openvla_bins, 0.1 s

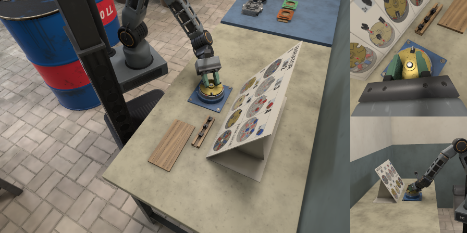R 153 -139 894, 22 97 -9, -97 21 -9, 34. Base. Camera 706, -5 -61 -79

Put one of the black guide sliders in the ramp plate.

128 126 126 128 128 128 92 128 128 128
